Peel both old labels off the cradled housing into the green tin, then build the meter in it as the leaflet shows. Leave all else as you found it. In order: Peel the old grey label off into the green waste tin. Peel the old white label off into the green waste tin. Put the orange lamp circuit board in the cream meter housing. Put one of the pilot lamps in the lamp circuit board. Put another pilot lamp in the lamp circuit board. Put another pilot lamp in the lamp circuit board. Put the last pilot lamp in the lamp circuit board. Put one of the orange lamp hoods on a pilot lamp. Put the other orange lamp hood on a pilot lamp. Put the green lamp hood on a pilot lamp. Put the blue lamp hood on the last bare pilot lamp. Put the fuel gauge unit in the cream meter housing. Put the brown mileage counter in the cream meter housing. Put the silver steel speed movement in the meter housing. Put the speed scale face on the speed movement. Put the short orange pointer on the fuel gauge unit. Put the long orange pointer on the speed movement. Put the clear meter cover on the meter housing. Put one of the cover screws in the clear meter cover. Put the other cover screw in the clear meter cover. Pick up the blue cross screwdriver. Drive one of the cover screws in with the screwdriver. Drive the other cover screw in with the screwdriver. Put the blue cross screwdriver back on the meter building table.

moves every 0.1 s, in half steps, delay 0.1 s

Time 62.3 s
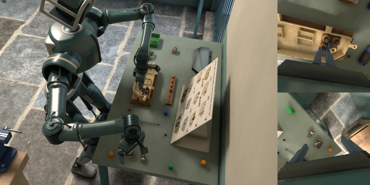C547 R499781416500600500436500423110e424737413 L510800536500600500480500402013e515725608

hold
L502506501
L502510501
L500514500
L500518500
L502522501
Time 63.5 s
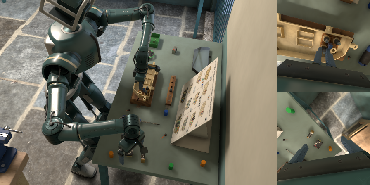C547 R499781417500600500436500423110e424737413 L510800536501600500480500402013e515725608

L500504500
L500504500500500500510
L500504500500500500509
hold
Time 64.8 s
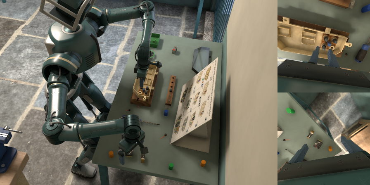C547 R499781416500600500436500423110e424737413 L514792536500600500480500402028e514722609

L588500505e501506498
L590504506e502508492
L590506506e503512486
L587516507500500500500e504518480
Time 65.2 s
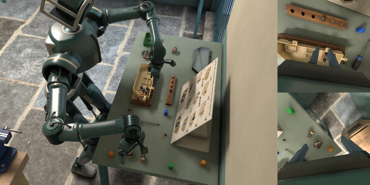C547 R499781416500600500436500423110e424737413 L534791537499600500480500402028e515724608

L583526507
L566534504
L549536502
L531528501
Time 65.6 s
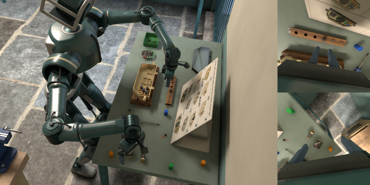C547 R499781416500600500436500423110e424737413 L549796539498600501480500402028e516728604

L517518502
L506510501
L501504498
hold
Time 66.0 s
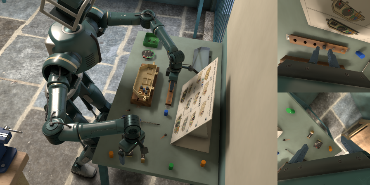C547 R499781416500600500436500423110e424737413 L554801539499600501480500402028e516731602

hold
hold
L498510499498500499495
L495520497
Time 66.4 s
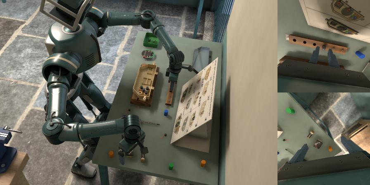C547 R499781416500600500436500423110e424737413 L553801539499600500480500402023e516732602

L495526497
L498526499
L500524500
L500520500
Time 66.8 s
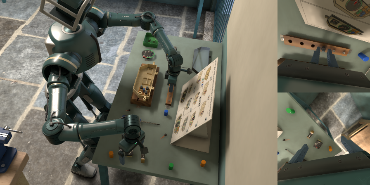C547 R499781416500600500436500423110e424737413 L553807538499600500480500402023e516735601

L500510500
hold
L500500500500500500477
hold
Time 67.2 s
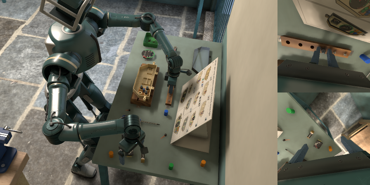C547 R499781416500600500436500423110e424737413 L553808538500600500480500402018e516735601

hold
hold
hold
hold
L500488500
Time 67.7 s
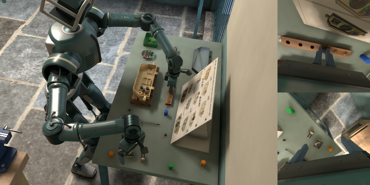C547 R499781416500600500436500423110e424737413 L553808538499600500480500402012e516735601

L497474501500498500500
L486450497500488500500
L472432494500480500500
L454428488500472500500
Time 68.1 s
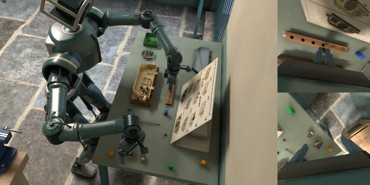C547 R499781416500600500436500423110e424737413 L551800538500600500486500401012e516732602

L438438484500464500500
L424460481502462501500
L413482480502462501500e495468502
L408494477502464501500
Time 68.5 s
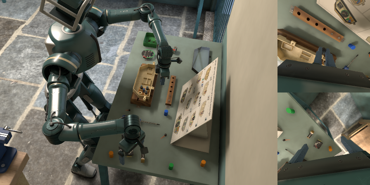C547 R499781416500600500436500423110e424737413 L533789534501600500516500401012e515721605

L408498477499464502500
L410500478499464502500
L416504479500468500500
L438516484502476501500
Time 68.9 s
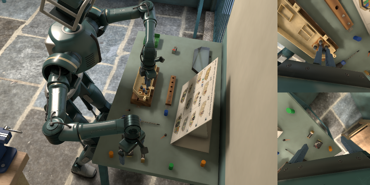C547 R499781416500600500436500423110e424736413 L516789529501600500539500408012e514718603

L464530491501482503500
L484532496
L496526498
L500520500
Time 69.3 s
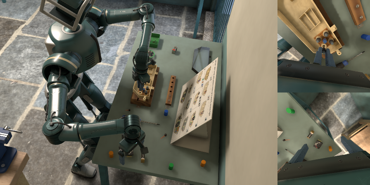C547 R499781416500600500436500423110e424737413 L509794527500600501548501412012e514720599

L500514500
L500508500
hold
hold
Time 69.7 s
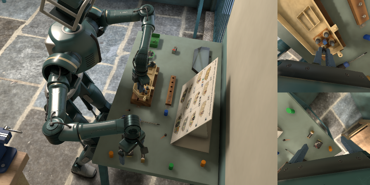C547 R499781416500600500436500423110e424736413 L509797527500600501548501412013e515722599

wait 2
L502504501
L503510499
L503512499
L500510500
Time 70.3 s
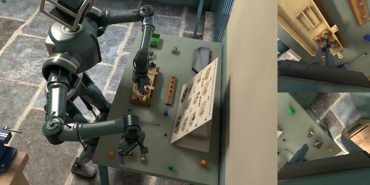C547 R499781416500600500436500423110e424736413 L509798527500600501548501412013e515722599

L500510500
L500510500
hold
hold
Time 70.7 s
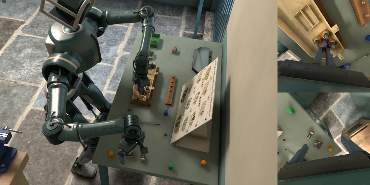C547 R499781416500600500436500423110e424736413 L509800527500600501548500412013e515723598

hold
L502506501
L502510501
L502514501
L502518501e499500493
L502520501e500504496
L502524501e501508498
